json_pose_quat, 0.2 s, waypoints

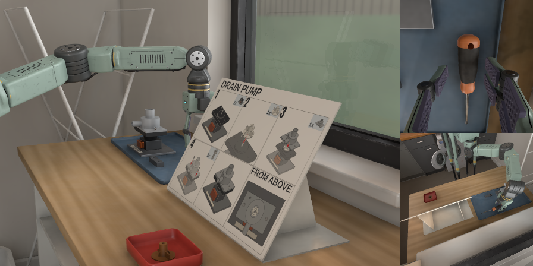R 839 -110 52, 0 0 -100, 98 -21 0, 55. Base. Camera -21 -1272 403, 58 78 -22, 80 -60 0
{"arm": {"position": [0.839, -0.110, 0.052], "rotation": [0.001, -0.778, -0.628, 0.000], "gripper": 0.055}, "base": [0.000, 0.000, 0.000]}

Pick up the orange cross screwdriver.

{"arm": {"position": [0.840, -0.109, 0.034]}}
